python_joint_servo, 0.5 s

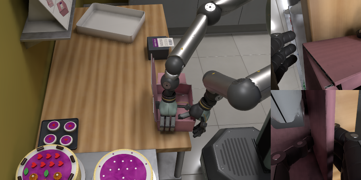R joints 78 -18 -110 39 -56 10 67, 574 186 846, 4 26 -96, 9 96 26, 4, tips 0 -11 143, 23 10 146, 0 11 146, -23 11 146. L joints 84 30 -126 113 -56 -45 -19, 478 179 819, 42 10 -90, 90 -17 40, 67, tips 0 43 145, 23 -41 147, 0 -41 147, -23 -40 146. Torso joints 801. Base. Camera 736 1036 1992, -2 -69 -73, -100 5 -2
right.servo_j([1.355, -0.312, -1.916, 0.685, -0.981, 0.174, 1.172])
right.gripper.move(0.004)
right.move_thumb(0.000, -0.011, 0.143)
right.move_index(0.023, 0.010, 0.146)
right.move_middle(0.000, 0.011, 0.146)
right.move_ring(-0.023, 0.011, 0.146)
left.servo_j([1.474, 0.520, -2.205, 1.976, -0.982, -0.781, -0.324])
left.gripper.move(0.067)
left.move_thumb(0.000, 0.043, 0.145)
left.move_index(0.023, -0.041, 0.147)
left.move_middle(0.000, -0.041, 0.147)
left.move_ring(-0.023, -0.040, 0.146)
torso.move(0.801)
base.move(0.000, 0.000, 0.000)

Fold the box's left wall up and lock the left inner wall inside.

right.servo_j([1.357, -0.308, -1.914, 0.692, -0.984, 0.171, 1.174])
right.gripper.move(0.000)
right.move_thumb(0.000, 0.003, 0.136)
right.move_index(0.023, -0.003, 0.141)
right.move_middle(0.000, -0.001, 0.141)
right.move_ring(-0.023, -0.002, 0.141)
left.servo_j([1.490, 0.529, -2.184, 1.971, -1.026, -0.700, -0.305])
left.gripper.move(0.061)
left.move_thumb(0.000, 0.037, 0.145)
left.move_index(0.023, -0.042, 0.147)
left.move_middle(0.000, -0.042, 0.147)
left.move_ring(-0.023, -0.041, 0.146)
